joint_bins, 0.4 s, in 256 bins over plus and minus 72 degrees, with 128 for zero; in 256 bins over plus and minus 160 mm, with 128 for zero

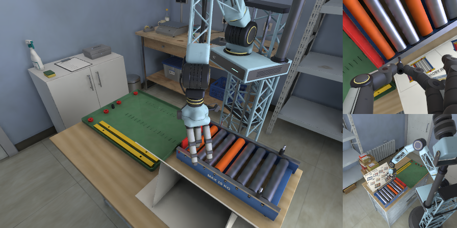R joints -22 42 23 104 -22 36 -24, 568 434 154, 0 5 -100, 14 99 5, 10, tips 0 -17 175, 30 99 175, 0 16 177, -30 108 170. Torso joints 625. Base. Camera 860 930 715, -30 -74 -60, -93 38 0

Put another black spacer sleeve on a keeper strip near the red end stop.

127 129 127 128 127 127 128 0 128 128 128 128 128 128 128 128 128 128 128 128 128 128 128 128
